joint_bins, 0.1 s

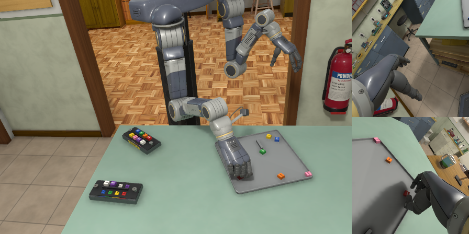R joints 37 23 -15 91 7 -76 -1, 523 -390 24, 0 0 -100, 94 -34 0, 10, tips 18 29 107, 18 65 108, 7 44 74, -10 40 66, -22 39 60. L joints -23 11 26 138 -3 -111 -6, 371 201 138, 0 0 -100, -100 0 0, 96, tips 15 12 123, 21 -106 124, 4 -106 125, -13 -107 122, -28 -104 102. Torso joints 558. Base. Camera 940 -1014 775, -62 56 -55, 72 68 -12

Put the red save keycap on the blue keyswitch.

128 126 128 126 128 132 128 29 128 128 128 128 128 128 128 128 128 128 128 128 128 128 128 128 128 128 128 128 128 128 255 128 128 128 128 128 128 128 128 128 128 128 128 128 128 128 128 128 128 128
